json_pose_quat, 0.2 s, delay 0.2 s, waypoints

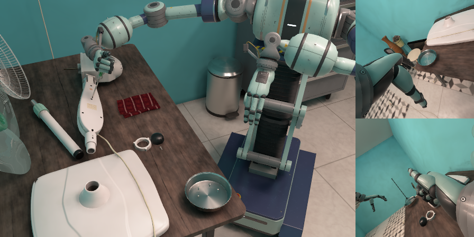R 475 -548 238, 0 97 -23, 97 6 25, 0, tips 68 94 80, 22 39 61, 5 38 58, -12 34 51. L 518 -42 222, 0 0 -100, -100 0 0, 96, tips 15 12 123, 21 -106 124, 4 -106 125, -13 -107 122. Camera 1496 97 982, -71 -29 -64, -38 93 0
{"right": {"position": [0.475, -0.548, 0.238], "rotation": [0.378, -0.476, -0.622, -0.493], "gripper": 0.000, "thumb": [0.068, 0.094, 0.080], "index": [0.022, 0.039, 0.061], "middle": [0.005, 0.038, 0.058], "ring": [-0.012, 0.034, 0.051]}, "left": {"position": [0.518, -0.042, 0.222], "rotation": [0.001, -0.708, 0.706, 0.000], "gripper": 0.096, "thumb": [0.015, 0.012, 0.123], "index": [0.021, -0.106, 0.124], "middle": [0.004, -0.106, 0.125], "ring": [-0.013, -0.107, 0.122]}}

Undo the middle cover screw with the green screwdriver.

{"right": {"position": [0.511, -0.562, 0.252], "rotation": [0.260, -0.548, -0.496, -0.622], "thumb": [0.063, 0.097, 0.080], "index": [0.022, 0.044, 0.057], "middle": [0.005, 0.043, 0.053], "ring": [-0.013, 0.039, 0.047]}, "left": {"position": [0.517, -0.042, 0.223], "rotation": [0.001, -0.708, 0.706, -0.001]}}
